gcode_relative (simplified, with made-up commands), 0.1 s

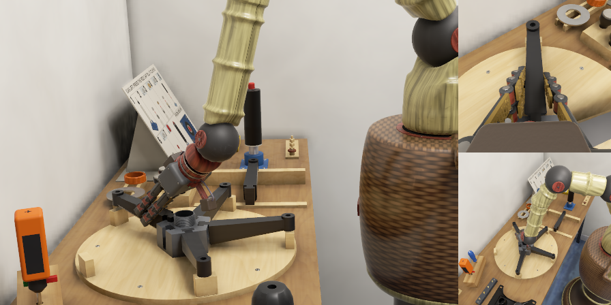R 629 179 68, 66 -32 -68, -43 -90 0, 28. Base. Camera 87 1429 582, 27 -92 -28, -96 -27 -4

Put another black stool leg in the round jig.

G91 G1 X-0.1 Y-0.1 Z-3.4 A0.0 B0.0 C0.0 S18.4
